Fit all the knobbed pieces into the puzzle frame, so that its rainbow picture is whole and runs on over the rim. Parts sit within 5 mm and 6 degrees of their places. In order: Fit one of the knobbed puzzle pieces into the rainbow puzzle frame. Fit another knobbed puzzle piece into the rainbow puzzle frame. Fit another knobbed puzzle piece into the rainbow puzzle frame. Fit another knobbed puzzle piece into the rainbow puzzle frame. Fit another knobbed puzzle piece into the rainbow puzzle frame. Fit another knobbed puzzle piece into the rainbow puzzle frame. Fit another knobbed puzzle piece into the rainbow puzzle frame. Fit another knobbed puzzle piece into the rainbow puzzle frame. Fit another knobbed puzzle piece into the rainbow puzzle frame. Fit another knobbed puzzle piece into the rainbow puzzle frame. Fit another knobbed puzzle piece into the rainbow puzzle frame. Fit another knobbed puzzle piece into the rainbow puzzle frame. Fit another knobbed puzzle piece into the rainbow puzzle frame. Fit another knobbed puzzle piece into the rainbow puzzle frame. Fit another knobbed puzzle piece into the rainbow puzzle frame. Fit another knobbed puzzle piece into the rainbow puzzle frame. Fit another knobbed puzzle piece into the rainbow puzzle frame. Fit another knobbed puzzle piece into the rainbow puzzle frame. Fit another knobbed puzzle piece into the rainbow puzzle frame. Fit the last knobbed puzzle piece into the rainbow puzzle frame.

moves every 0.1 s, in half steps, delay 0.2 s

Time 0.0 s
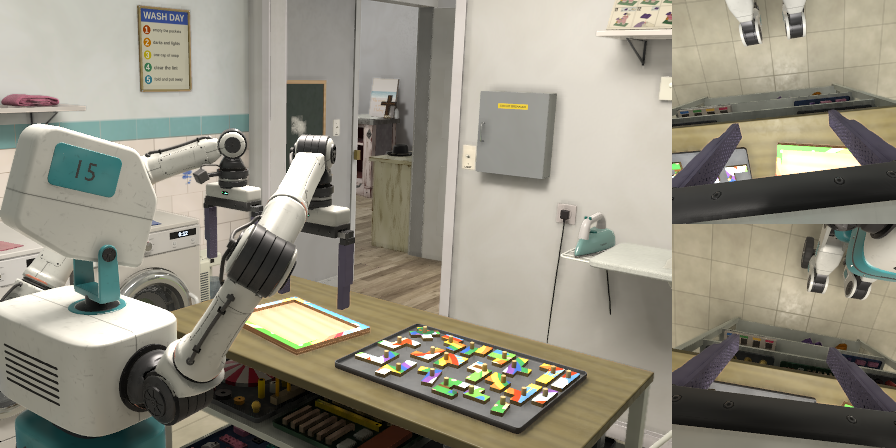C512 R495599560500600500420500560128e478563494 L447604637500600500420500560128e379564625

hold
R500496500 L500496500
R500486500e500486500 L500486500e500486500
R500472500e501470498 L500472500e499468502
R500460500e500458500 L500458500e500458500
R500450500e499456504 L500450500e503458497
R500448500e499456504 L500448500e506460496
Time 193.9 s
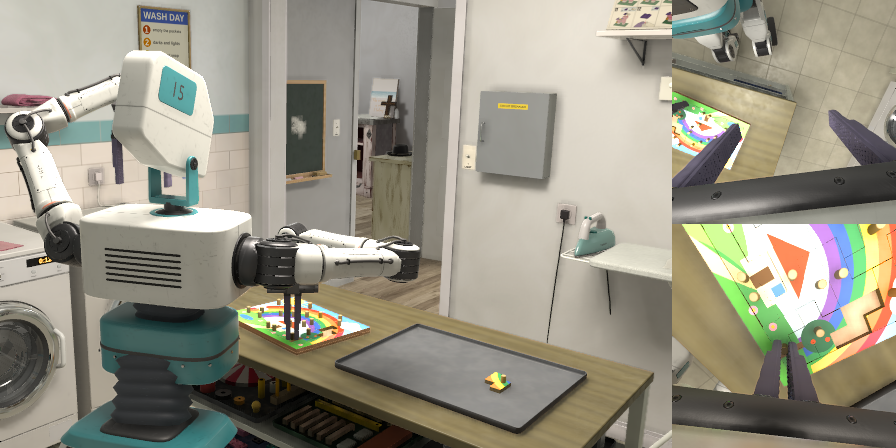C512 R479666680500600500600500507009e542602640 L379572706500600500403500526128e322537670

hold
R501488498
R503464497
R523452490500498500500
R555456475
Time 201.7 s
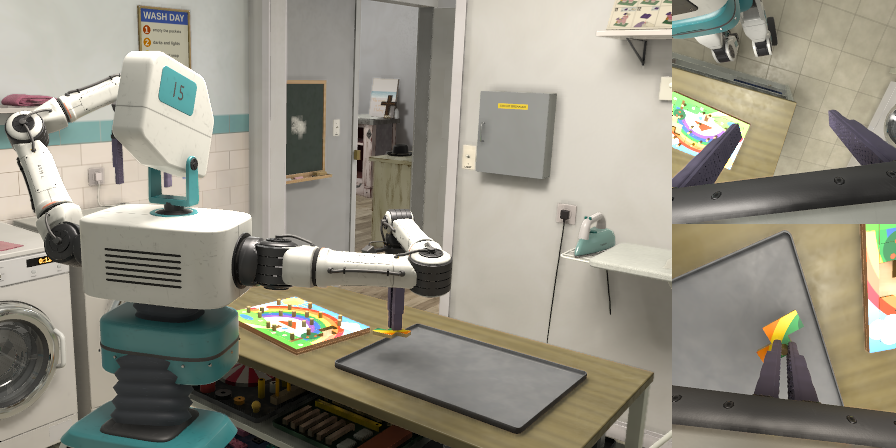C512 R542652667500600500461500592009e552595593 L380572706500600500403500526128e322537670

R455500531502462501500e503496542
R457500532500462500500e499500545
R457500532500464500500
R457500532500464500500
R455500531500464500500
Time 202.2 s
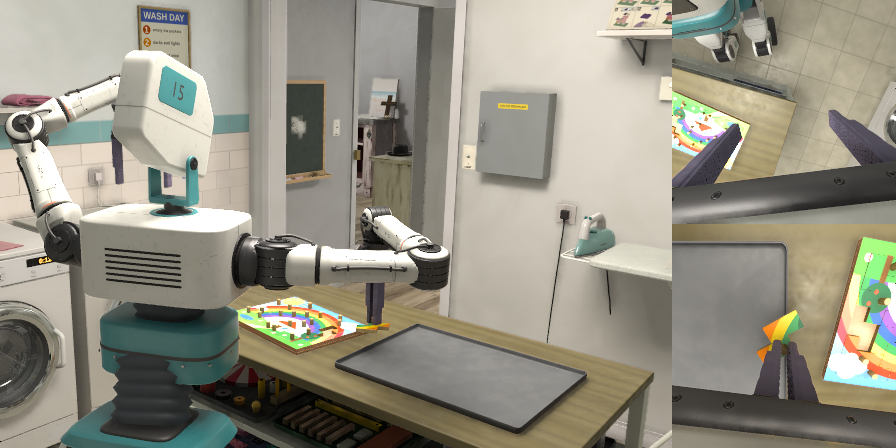C512 R529652676500600500431500572009e553595605 L379572706500600500403500526128e322537670

R454500533500464500500
R456500534502462501500
R457500532502462501500
R455500531500464500500
R455500531500464500500
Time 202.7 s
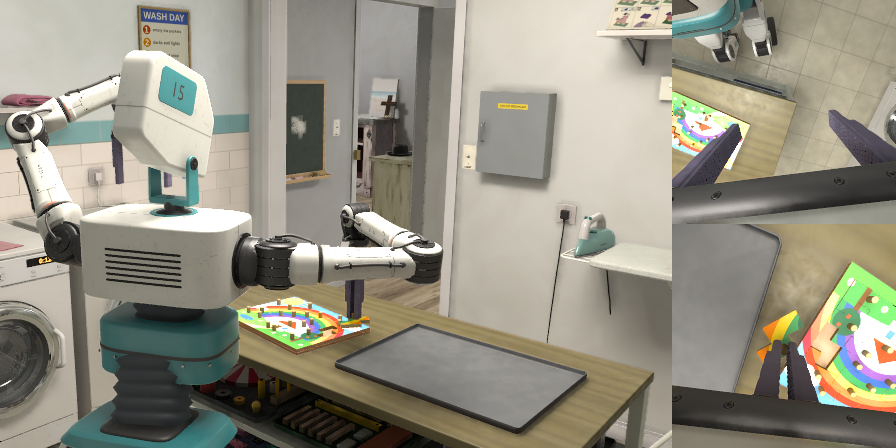C512 R517652685500600500410500544009e551596619 L380572706500600500403500526128e322536670

R457502532500462500500
R457504532500464500500
R460510529502468501500e481498542
R466514525502472501500
R476522516500480500500
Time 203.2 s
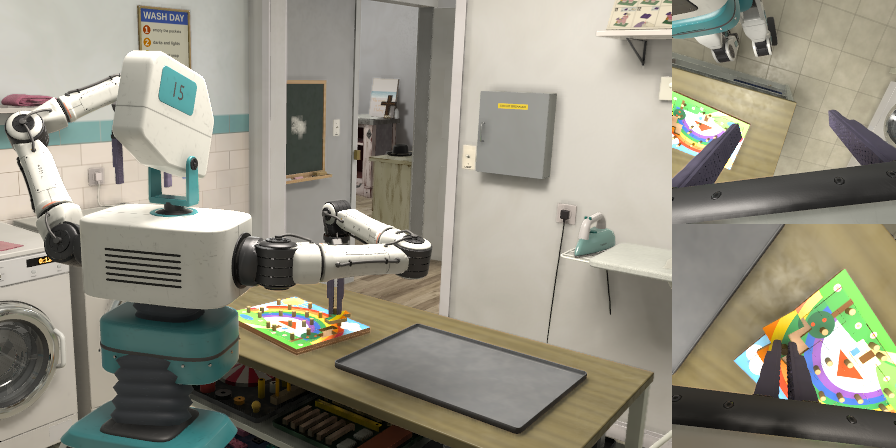C512 R505653694500600500400500510009e546597632 L380572706500600500403500526128e322536670

R485526511500488500500
R493516506
hold
hold
R500518500
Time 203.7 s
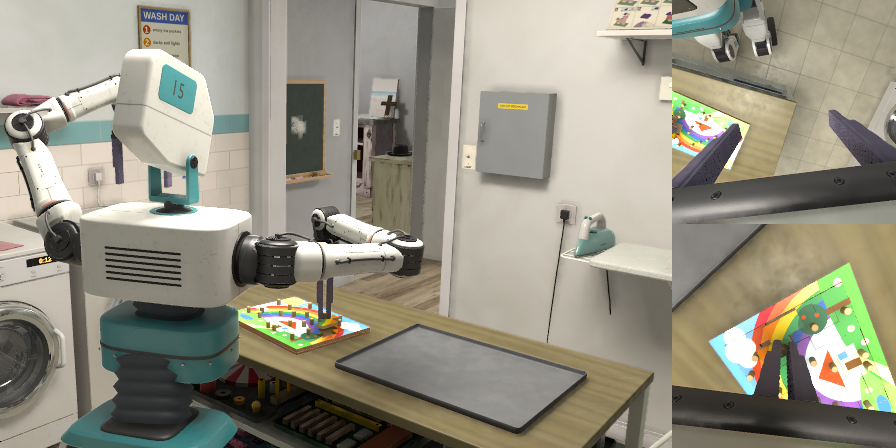C512 R499658698500600500400500493009e543598638 L380572706500600500403500526128e322536670

R500534500
R500532500
R502522501
R500518500
R500514500
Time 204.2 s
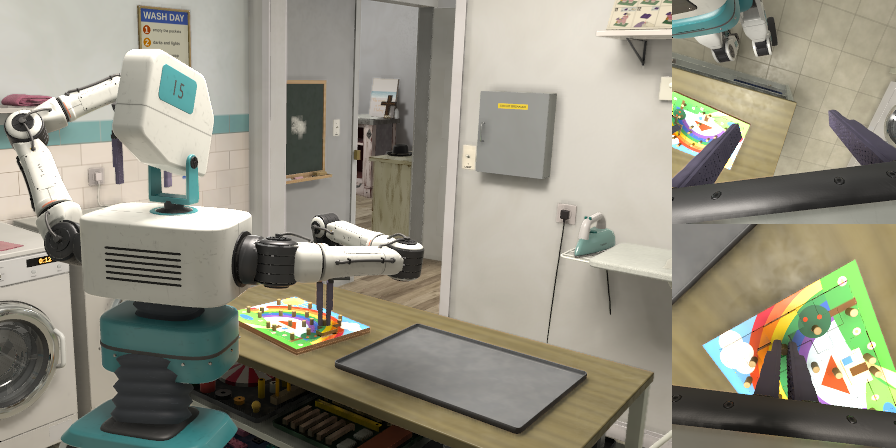C512 R499663698500600500400500493009e543601638 L380572706500600500403500526128e322536670

hold
R500502500
hold
hold
R500502500500500500517
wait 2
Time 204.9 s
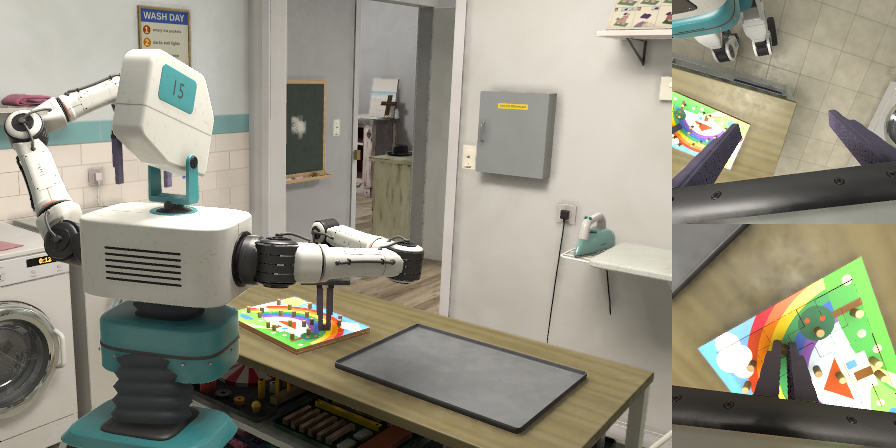C512 R499666698500600500400500493009e543602637 L380572706500600500403500526128e322536670

hold
R500488500
R500470500
R503450499
R504432500
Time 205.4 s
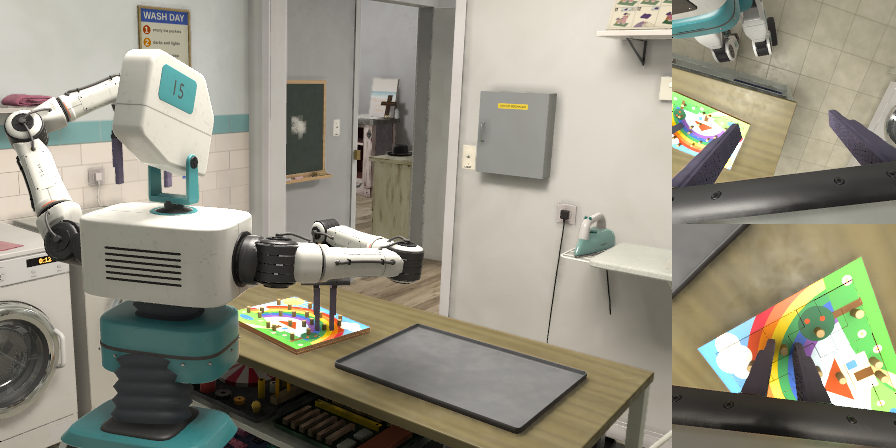C512 R499665698500600500400500493026e543601637 L380572706500600500403500526128e322536670

R509422499500500500540
R512420498500500500540
R514424497498500499540
R512432498498500499540
R509448499500500500540e497466501
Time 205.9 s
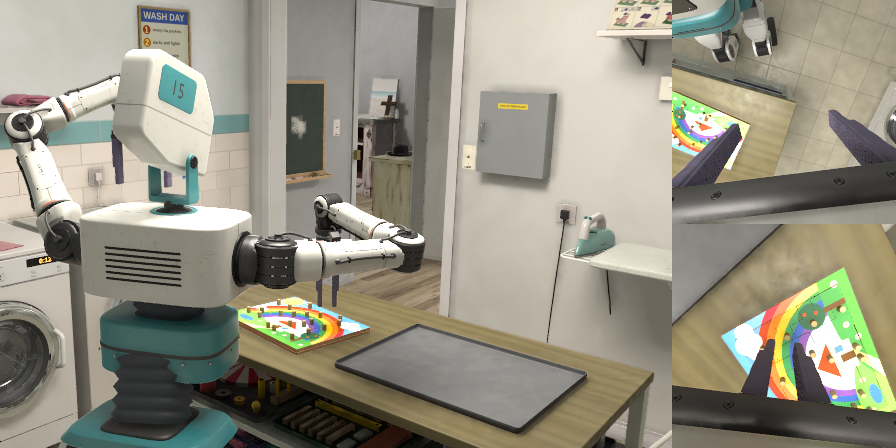C512 R501647698500600501400500493026e544595637 L380572706500600500403500526128e322536670

R506462500500500500540e499466497
R504476500500500500540e499476497
R502490501500500500534e501490498
Re501496498
R500502500
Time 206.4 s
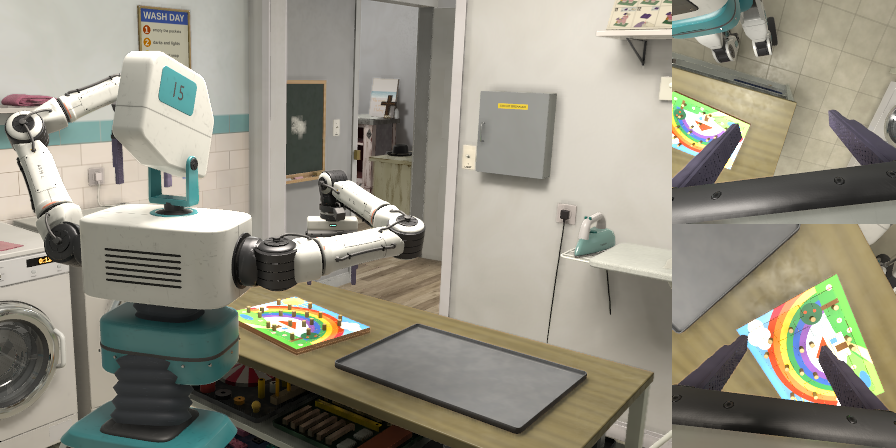C512 R503634697500600501400500493113e544587637 L380572706500600500403500526128e322537670

hold
hold
hold
hold
hold
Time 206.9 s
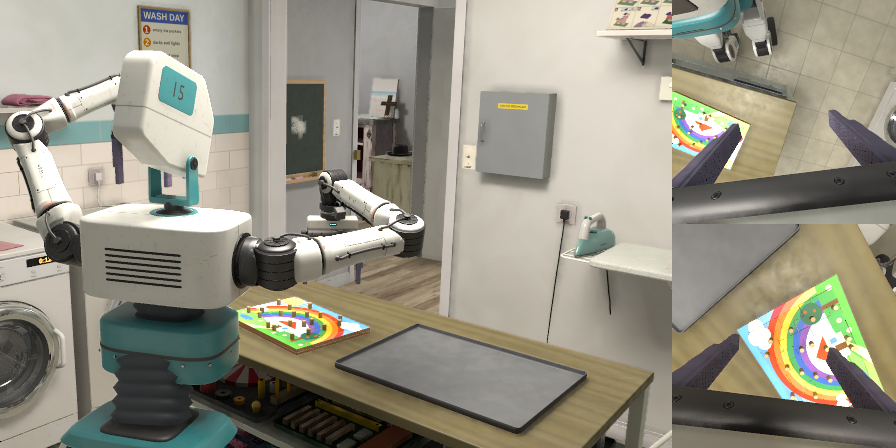C512 R503633697500600501400500493128e544586637 L380572706500600500403500526128e322536670

hold
hold
hold
hold
hold
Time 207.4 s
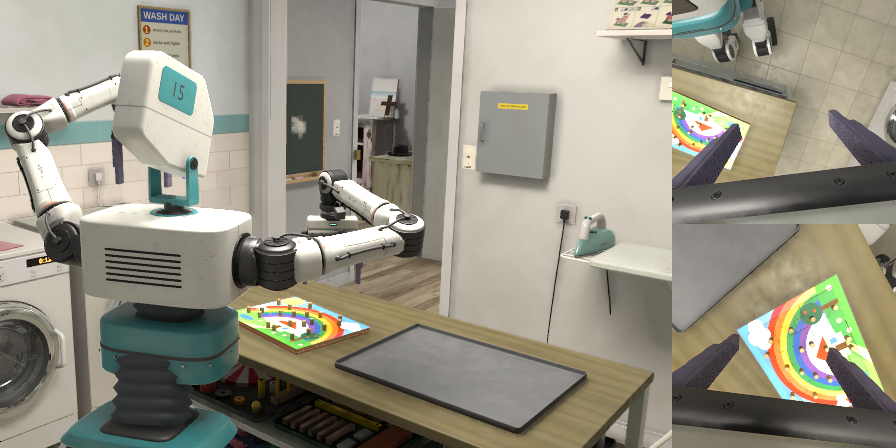C512 R503633697500600501400500493128e544586637 L380572706500600500403500526128e322536670

done
